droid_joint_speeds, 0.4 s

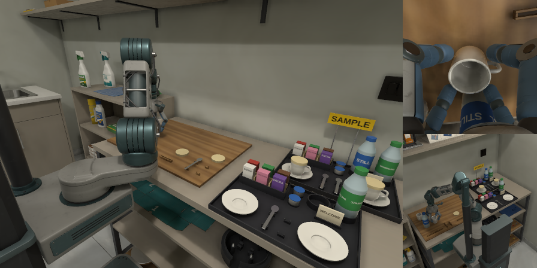R joints 33 -76 20 98 0 62 -83, 484 180 928, 0 0 -100, -59 80 0, 64, tips 0 -41 158, 42 0 158, 0 42 157, -42 0 157. Torso joints 548. Base. Camera -165 -596 1319, 75 54 -39, 59 -80 3

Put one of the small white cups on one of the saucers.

[0.00, 0.00, 0.00, 0.00, 0.00, 0.00, 0.00, 0.72, 0.000, 0.015, 0.000, -0.011, 0.000, 0.000, 0.000, -0.011, 0.000, 0.011, 0.000, 0.000, 0.000, 0.000, 0.000, 0.000]
